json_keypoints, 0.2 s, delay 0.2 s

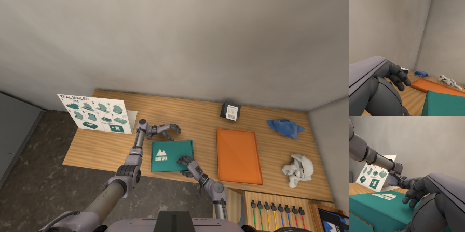R 185 -36 906, 13 72 -68, 86 25 43, 52, tips 15 11 125, 23 77 125, 5 79 125, -14 86 122, -36 86 109. L 383 -11 879, -46 -77 -44, -63 63 -44, 58, tips 17 -9 124, 24 -82 125, 5 -82 126, -14 -82 121, -35 -82 110. Base. Head 0 69. Camera 216 0 1686, 36 0 -93, 0 -100 0
{"right": {"points": [169.3, -122.1, 988.0, 154.1, -45.2, 890.2, 216.5, -26.9, 921.5], "thumb": [15.2, 11.0, 124.9], "index": [23.2, 77.1, 125.3], "middle": [5.0, 79.3, 125.4], "ring": [-14.2, 85.6, 121.7], "little": [-36.2, 85.7, 108.7]}, "left": {"points": [438.3, 81.7, 932.3, 358.3, 14.0, 862.1, 407.5, -35.3, 896.6], "thumb": [16.6, -9.0, 124.2], "index": [23.7, -81.7, 125.2], "middle": [5.0, -81.6, 125.6], "ring": [-13.9, -82.1, 121.4], "little": [-35.4, -82.1, 109.6]}, "base": [0.0, 0.0, 0.000], "head": [0.000, 1.200]}

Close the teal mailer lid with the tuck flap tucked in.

{"right": {"points": [170.7, -119.6, 978.6, 145.5, -45.0, 881.4, 209.6, -26.4, 904.8], "thumb": [15.0, 13.2, 124.9], "index": [23.2, 78.4, 125.3], "middle": [5.0, 79.5, 125.3], "ring": [-14.2, 83.8, 121.7], "little": [-35.3, 83.0, 109.7]}, "left": {"points": [437.1, 82.4, 931.7, 356.0, 15.7, 860.9, 407.1, -35.5, 896.5], "thumb": [16.7, -5.8, 124.2], "index": [23.6, -81.2, 125.0], "middle": [5.0, -81.4, 125.6], "ring": [-13.4, -82.5, 121.4], "little": [-35.0, -81.5, 109.5]}, "head": [-0.001, 1.200]}
